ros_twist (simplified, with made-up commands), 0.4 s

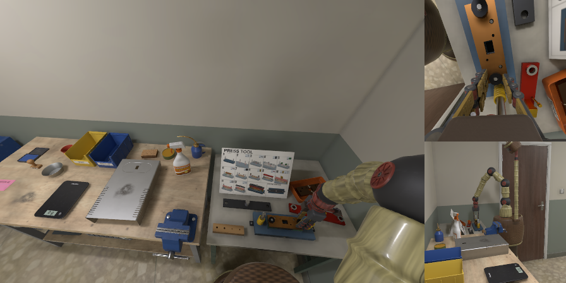R 368 -240 937, 0 0 -100, 98 -21 0, 34. Base. Camera 58 192 1753, 73 3 -68, 5 -100 0

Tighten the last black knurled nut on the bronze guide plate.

twist: {linear: {x: 0.000, y: 0.001, z: -0.001}, angular: {x: 0.01, y: 0.00, z: 1.55}}
gripper: {position: 0.016}
cmd_vel: {linear: {x: 0.000, y: 0.000}, angular: {z: 0.000}}
